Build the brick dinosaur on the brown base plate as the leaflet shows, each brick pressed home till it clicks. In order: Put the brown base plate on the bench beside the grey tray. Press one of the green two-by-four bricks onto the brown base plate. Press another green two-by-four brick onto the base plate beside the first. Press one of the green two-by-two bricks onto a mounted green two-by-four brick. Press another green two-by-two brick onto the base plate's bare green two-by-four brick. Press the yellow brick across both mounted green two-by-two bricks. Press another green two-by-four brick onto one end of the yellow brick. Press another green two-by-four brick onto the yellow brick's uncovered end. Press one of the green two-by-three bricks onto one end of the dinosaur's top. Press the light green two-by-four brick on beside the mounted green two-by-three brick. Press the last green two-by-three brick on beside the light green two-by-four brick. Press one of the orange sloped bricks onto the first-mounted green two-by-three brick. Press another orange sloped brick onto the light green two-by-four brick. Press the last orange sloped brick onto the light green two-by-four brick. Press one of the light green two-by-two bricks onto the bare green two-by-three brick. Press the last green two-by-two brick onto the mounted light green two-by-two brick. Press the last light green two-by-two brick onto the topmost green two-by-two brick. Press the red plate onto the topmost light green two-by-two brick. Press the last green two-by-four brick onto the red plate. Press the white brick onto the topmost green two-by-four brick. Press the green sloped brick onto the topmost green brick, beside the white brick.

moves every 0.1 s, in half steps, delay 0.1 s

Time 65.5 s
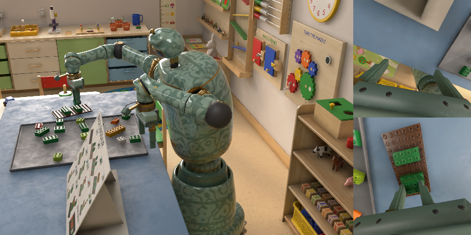C525 R369710742500600500446500584031e422654792 L471684589500600500462500592110e533641553

R503500500
R501502501
R500508500
R499514499499502501500
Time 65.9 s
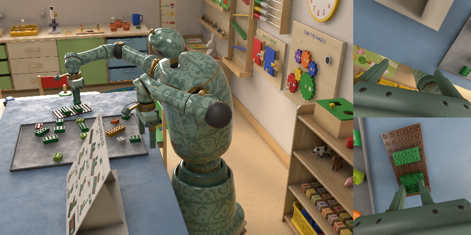C525 R369711742500600500446500584031e422654792 L471684589500600500462500592110e533641553

R499514499
R499508501
R503504503
hold
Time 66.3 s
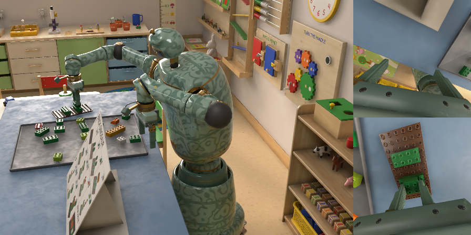C525 R369713742499600500447500585031e423655792 L471684589500600500462500592110e533641553

R503502500
R503502497
R501510499
R500518500
